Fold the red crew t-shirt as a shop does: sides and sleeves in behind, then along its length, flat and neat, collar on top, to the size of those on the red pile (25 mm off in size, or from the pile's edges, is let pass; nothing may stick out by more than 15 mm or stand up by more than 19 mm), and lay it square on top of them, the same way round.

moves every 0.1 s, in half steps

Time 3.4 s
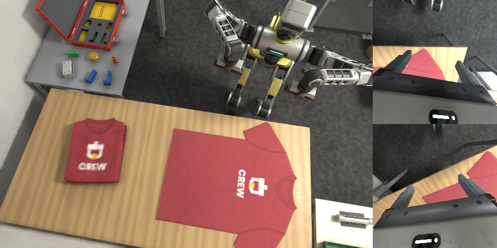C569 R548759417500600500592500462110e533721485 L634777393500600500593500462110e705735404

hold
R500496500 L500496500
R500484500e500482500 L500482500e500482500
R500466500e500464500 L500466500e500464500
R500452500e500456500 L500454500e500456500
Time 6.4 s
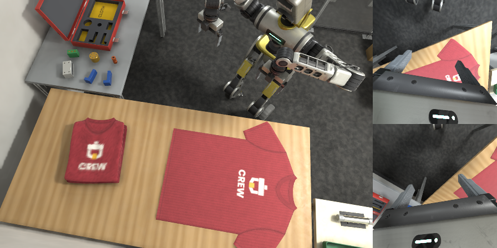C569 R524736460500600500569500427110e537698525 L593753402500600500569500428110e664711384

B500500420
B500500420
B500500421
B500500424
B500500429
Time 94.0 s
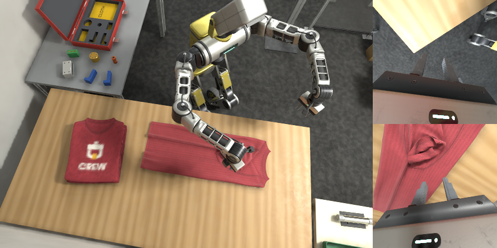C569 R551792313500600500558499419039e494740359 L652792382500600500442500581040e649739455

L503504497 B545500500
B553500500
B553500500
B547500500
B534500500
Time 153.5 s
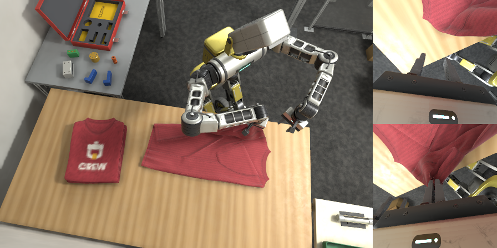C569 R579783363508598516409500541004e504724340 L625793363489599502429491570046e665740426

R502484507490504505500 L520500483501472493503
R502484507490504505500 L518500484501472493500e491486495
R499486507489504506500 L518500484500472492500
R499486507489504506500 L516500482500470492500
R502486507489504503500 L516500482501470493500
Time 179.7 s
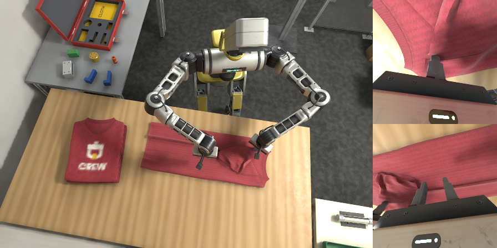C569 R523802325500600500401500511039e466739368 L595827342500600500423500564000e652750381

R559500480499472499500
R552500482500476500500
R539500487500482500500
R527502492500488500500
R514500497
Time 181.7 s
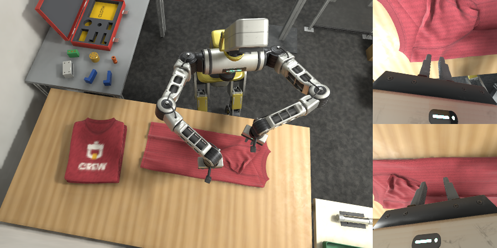C569 R525799311500600500400500495045e476740363 L578800345500600500412500548025e644736378

R481498488500504500500 L423484514500482500500
R484500491500504500500 L428492513500482500504
R487500491500504500500 L431496513500482500500
R488500492 L431500513500484500504
R488500492499502501500 L431500513500486500500
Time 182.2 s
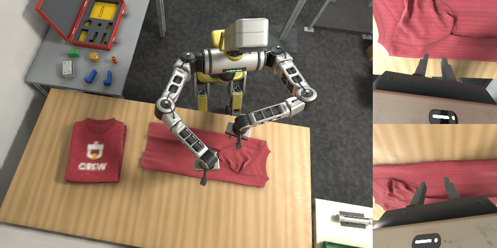C569 R521798309500600501400500498045e475740363 L559798349501600500406501533033e628734373

R488500492499504501503 L431500516499486501505
R488500492 L431500516499484501500
R488500495500502500500 L431500516500484500504
R490500496500502500500 L429500519500484500500
R491500495500504500500 L427500520500486500504
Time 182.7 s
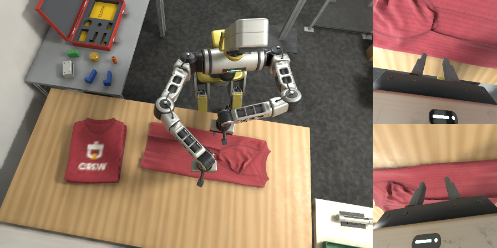C569 R518798307500600500400500501048e474740364 L540798355501600500402501519046e611734371

R494500495 L427500520500486503500
R496500496500502500500 L430500520500484503503
R496500499500502500503 L437502519500486500500
R496500499499502499503 L443500515500488500500
L455500513500490500500
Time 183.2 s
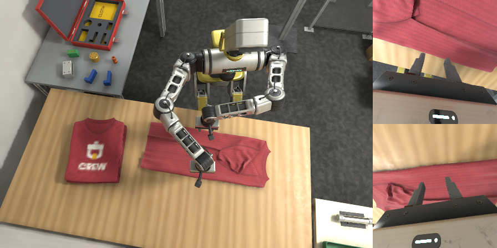C569 R517798306500600500400500503051e474740364 L523798360500600500400500506049e594735373

R500500500500502500500 L469500510
L485500505499498501500
hold
hold
hold
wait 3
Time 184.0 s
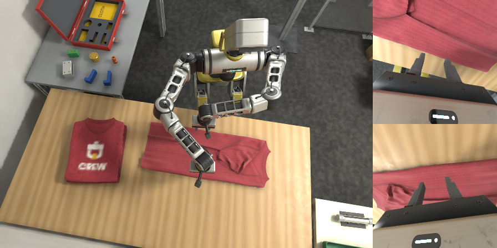C569 R517798306500600500400500504051e474740364 L520798361500600500400500504049e590735374

L500500497
hold
hold
hold
B497500503
B489500513
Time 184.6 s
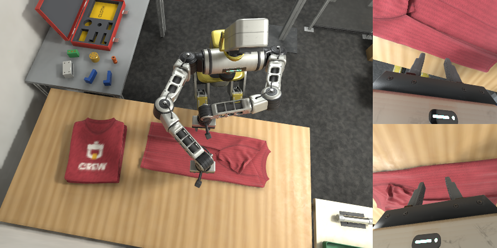C569 R517799306500600500400500504051e474740364 L520798360500600500400500504049e591735374

B476499526
R501498501 B464499539
L502500504 B453498550
R504498501 L501500501 B445497560
B439496566
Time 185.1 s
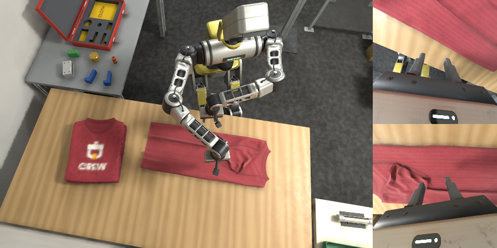C569 R537799322500600500401500488051e485741372 L531799376500600500401500488049e599735401

L500498500 B436496569
B436496570
L500500500 B438496569
B442496564
B449497556
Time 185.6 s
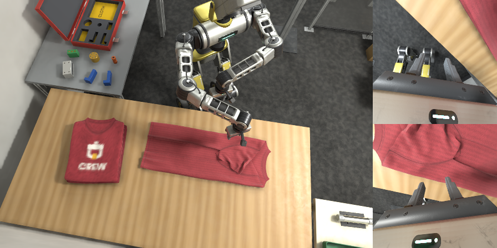C569 R563798355500600500407500463051e500740390 L543798406500600500407500463049e602735447

B458498546
R500502497 B469499534
B481500521
R497502497 L499502499
B500500496
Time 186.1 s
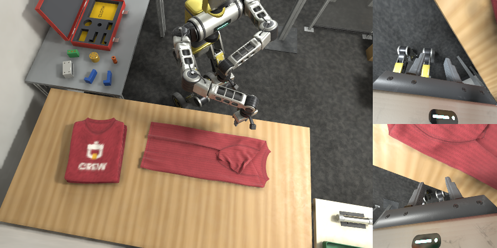C569 R570798371500600500412500453051e504740399 L546798420500600499412500453049e600735467

B501500486
B500500477
R497498500 L497498500 B499500469
B499500462
B499500454
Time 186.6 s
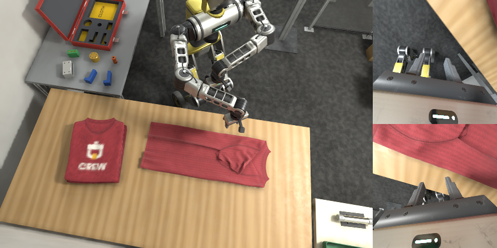C569 R557798367500600500408500462051e493740402 L536798418500600500408500462049e595735460

B500500447
B500500440
R497500500 B500500434
R497500500 L499500501 B500500429
B500500425
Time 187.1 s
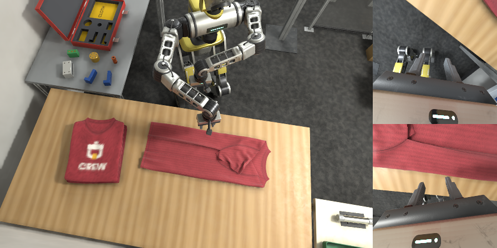C569 R522798366500600500401500484051e468740413 L514798419500600500401500484049e580735447

B500500422
B500500419
B500500418
B500500418
B500500418
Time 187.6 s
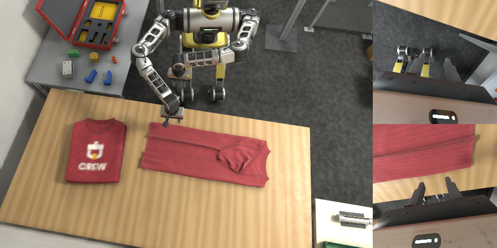C569 R477798375500600500401500514051e440740437 L486798429500600500401500515049e558735435

B500500419
B500500422
B500500426
L500500500 B500500430
B500500434
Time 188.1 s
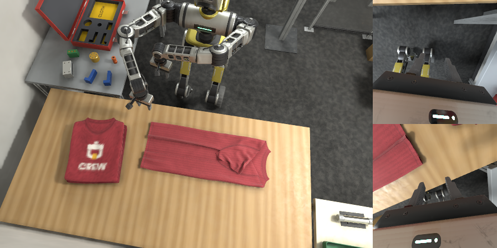C569 R440798396500600500409500542051e422741466 L464798445500600500409500542049e534735430

B500500440
B500500447
R501500499 B500500455
B500500462
L501500499 B500500470
